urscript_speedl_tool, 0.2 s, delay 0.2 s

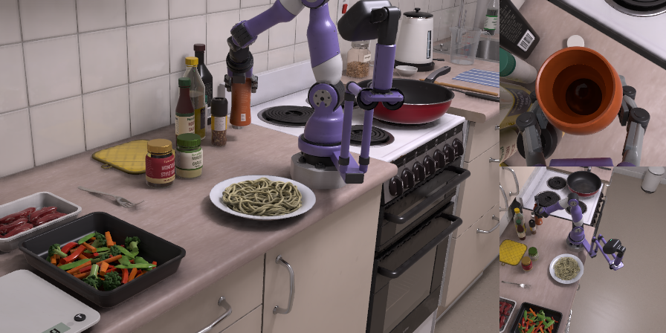R -9 469 1737, 5 75 66, 100 0 -7, 54. Camera 618, 1 37 93, 100 -3 0

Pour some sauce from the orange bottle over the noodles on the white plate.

speedl(in_tool([-0.134, 0.054, -0.144, 0.04, -0.37, -0.25]), a=5)
rq_move(117)
